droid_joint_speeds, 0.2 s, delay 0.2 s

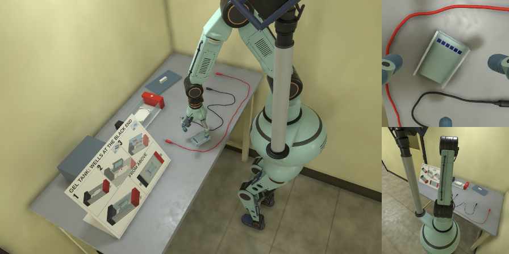R joints -32 21 132 -8 23 64, 298 187 73, -1 -1 -100, 90 -43 0, 106, tips 0 -61 147, 53 31 147, -53 31 147. Torso joints 310. Base. Camera -200 946 1078, 39 -55 -74, -86 -49 -9

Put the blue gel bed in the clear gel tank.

[0.00, 0.20, -0.04, -0.05, -0.16, 0.05, 0.31, 0.000, 0.030, 0.000, -0.016, -0.011, 0.000, 0.016, -0.011, 0.000, 0.000, 0.000, 0.000, 0.00]
